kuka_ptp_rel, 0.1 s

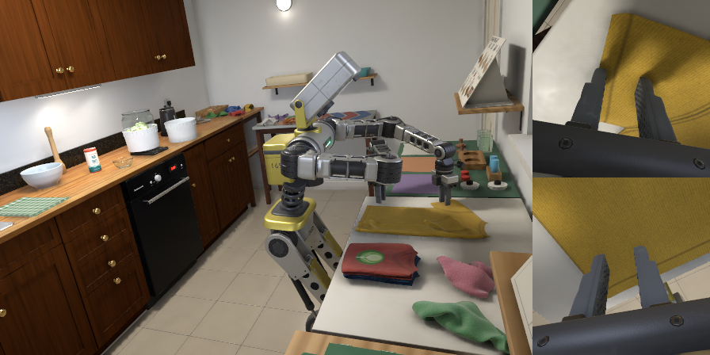R joints 83 -1 -93 105 -98 89 -54, 283 86 865, 0 -1 -100, -33 -94 1, 25. L joints 82 35 -96 79 86 -78 75, 518 192 814, 0 0 -100, 51 -86 0, 29. Torso joints 367. Base. Camera 479 -1436 1501, -39 87 -31, 92 36 -14

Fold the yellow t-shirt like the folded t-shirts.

R: PTP_REL {A1 -0.37, A2 -1.58, A3 -0.47, A4 -0.71, A5 -0.15, A6 -0.27, A7 -1.29}
L: GRIP(28.5)
